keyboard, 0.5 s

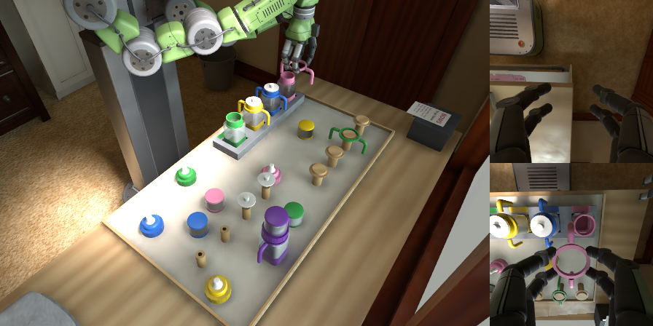R 161 565 971, 0 100 -1, 61 1 79, 43, tips 19 -29 146, 18 29 146, -18 29 146, -18 -30 146. L 210 732 1255, 0 100 0, 61 0 79, 62, tips 18 39 146, 18 -39 146, -18 -39 146, -18 39 147. Base. Camera 760, 0 72 69, 100 0 0

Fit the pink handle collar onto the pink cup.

R> a18 f46 w48 x15
